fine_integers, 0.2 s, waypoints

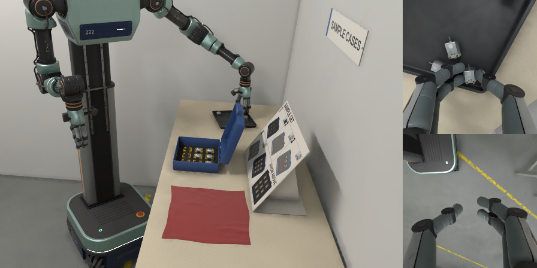R 355 -235 127, 0 0 -100, 100 1 0, 23, tips 0 -21 145, 12 20 147, -12 20 147. L 288 677 29, 1 0 -100, -99 14 -1, 16, tips 0 17 146, 12 -16 147, -12 -16 147. Base. Camera 1599 -595 845, -70 54 -47, 58 81 5
35476,-23524,12695,-22127,-22267,12,2318,0,-2063,14550,1151,1965,14661,-1152,1965,14661,28840,67653,2926,-20560,23713,-106,1576,0,1683,14564,1152,-1628,14662,-1152,-1577,14676,0,0,0

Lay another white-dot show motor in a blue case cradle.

35450,-23540,12705,-22131,-22272,-3,2327,0,-2093,14558,1151,1955,14676,-1151,1954,14676,29305,66634,5491,-20398,23863,-38,72,0,1082,14326,1151,-1088,14489,-1151,-1008,14492,11,1,-3
